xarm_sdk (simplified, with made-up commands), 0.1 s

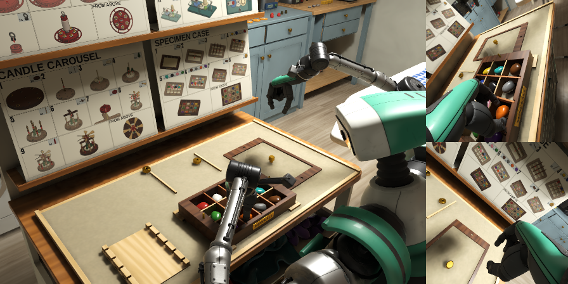R 579 -202 184, 2 1 -100, 100 0 2, 19, tips 15 23 124, 15 71 125, 6 43 74, -9 40 66, -21 39 59. L 419 146 47, -1 0 -100, -65 76 1, 15, tips 15 -25 125, 15 -67 126, 7 -45 63, -10 -42 56, -22 -41 51. Base. Camera -51 763 709, 60 -62 -50, -72 -70 1
right.set_servo_cartesian([579.5, -201.8, 184.4, 179.1, -0.5, 90.1])
right.set_gripper_position(167)
right.move_thumb(15.0, 23.1, 124.3)
right.move_index(15.2, 70.7, 125.4)
right.move_middle(6.5, 43.2, 74.3)
right.move_ring(-9.5, 40.4, 66.0)
right.move_little(-21.4, 39.1, 59.4)
left.set_servo_cartesian([418.7, 146.0, 46.6, 179.6, -0.6, -139.6])
left.set_gripper_position(134)
left.move_thumb(14.7, -25.5, 125.0)
left.move_index(15.3, -66.6, 125.9)
left.move_middle(6.9, -44.6, 62.6)
left.move_ring(-10.3, -42.0, 56.0)
left.move_little(-21.6, -41.5, 51.3)
base.move(0.0, 0.0, 0.0)

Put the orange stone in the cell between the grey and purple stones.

right.set_servo_cartesian([579.4, -201.8, 184.2, 179.1, -0.5, 90.1])
right.set_gripper_position(171)
right.move_thumb(15.2, 23.3, 124.3)
right.move_index(15.1, 70.5, 125.4)
right.move_middle(6.4, 43.1, 74.2)
right.move_ring(-9.5, 40.4, 65.5)
right.move_little(-21.3, 39.2, 59.4)
left.set_servo_cartesian([418.7, 145.7, 54.6, 179.6, -0.6, -139.6])
left.set_gripper_position(176)
left.move_thumb(14.7, -21.3, 125.0)
left.move_index(15.2, -70.6, 126.0)
left.move_middle(6.9, -44.1, 64.6)
left.move_ring(-10.4, -42.2, 57.3)
left.move_little(-21.4, -41.0, 52.3)
